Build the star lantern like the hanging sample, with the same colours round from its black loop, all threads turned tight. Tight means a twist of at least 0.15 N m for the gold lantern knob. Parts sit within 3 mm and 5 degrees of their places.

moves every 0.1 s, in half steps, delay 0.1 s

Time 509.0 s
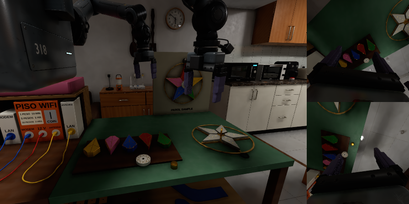C515 R540531362501600506559505419094e524437288 L493525444508600501582494444094e420432465

hold
R500494500 L500494500
R500482500e500482500 L500482500e500482500
R500466500e500466500 L500466500e502464501
R502454501e500456500 L502454501e500456500
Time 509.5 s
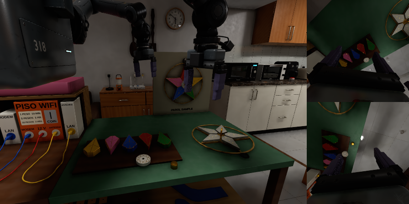C515 R540525362501600506559504419094e524433288 L493520444508600502582494444094e420428465

R500448500e498454499 L500448500e497454497
R500452500e498456499 L500452500e497456497
R500462500e500460500 L500462500e500462500
R500464500e500462500 L500464500e501462502
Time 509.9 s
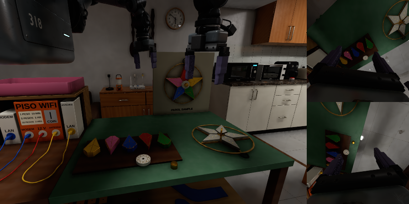C515 R540515362501600506559504419094e524423288 L493510444508600502582494444094e420419465

R500466500e502462501 L500466500e501462502
R500478500e504470501 L500478500e505468504
hold
hold
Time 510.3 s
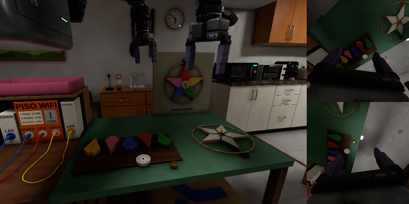C515 R540511362501600506559505419094e524417288 L493506444508600502582494444094e421412466

hold
hold
R500498500
L500498500 B500500499
B498502495
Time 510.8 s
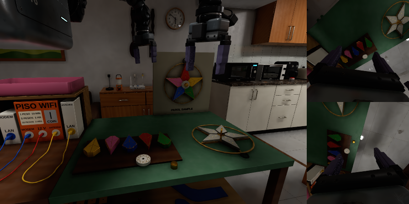C515 R540511362501600506559505419094e524417288 L493506444508600501582494443094e421412465

B495505489
B492508483
B489511477
B486513471
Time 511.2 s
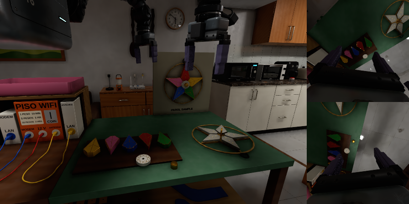C515 R538511359501600506555505417094e518417286 L494506443508600501580494440094e424412468

B484516465
B482519459
B479521453
B477524448
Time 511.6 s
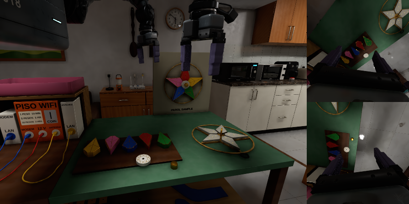C515 R532511353502600506545505411094e503417281 L498505441508600500573495432094e431412474

B475526443
B473528439
B471530435
B470532431
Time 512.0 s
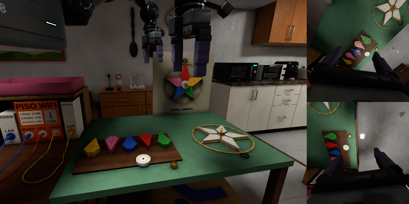C515 R519511343503600506526505404094e478417279 L504506436508600499557495418094e444412482

B469534428
B467536425
B466537423
B466537420
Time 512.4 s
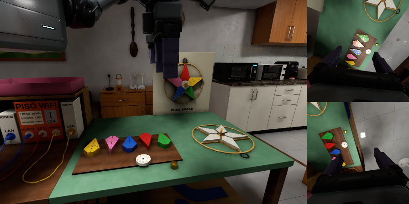C515 R503511335504600505503505400094e449417282 L510506430507600497537495407094e462412488

B465538418
B464539418
B464539417
B465539417
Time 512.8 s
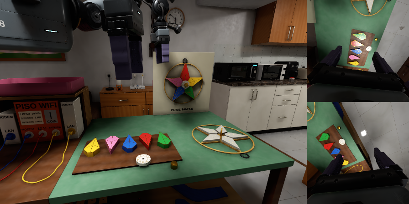C515 R483512331505600504478505403094e418417294 L514506421506600495512495401094e483412489

B465539417
B464539418
B465538419
B466538421
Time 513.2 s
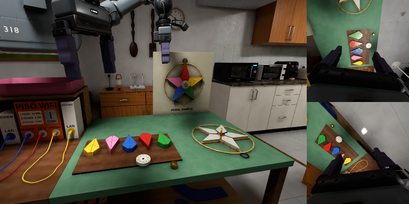C515 R466511332506600502457505410094e391417313 L516506412505600494490495401094e503412485

B467537423
B468535426
B469533429
B470531432
